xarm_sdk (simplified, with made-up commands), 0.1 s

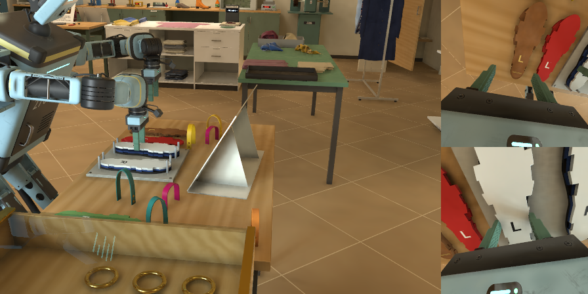R 417 70 45, -1 1 -100, -1 -100 -1, 59. L 401 349 161, 0 0 -100, 1 -100 0, 76. Base. Camera 902 -1458 636, -11 93 -35, 99 12 2
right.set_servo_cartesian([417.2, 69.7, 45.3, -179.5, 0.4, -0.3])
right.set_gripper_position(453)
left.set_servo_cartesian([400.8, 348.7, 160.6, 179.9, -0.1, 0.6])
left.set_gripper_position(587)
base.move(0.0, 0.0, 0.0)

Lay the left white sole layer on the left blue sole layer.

right.set_servo_cartesian([417.2, 69.7, 37.3, -179.5, 0.4, -0.3])
right.set_gripper_position(346)
left.set_servo_cartesian([400.8, 348.6, 160.6, 179.9, -0.1, 0.5])
base.move(0.1, 0.0, 0.0)
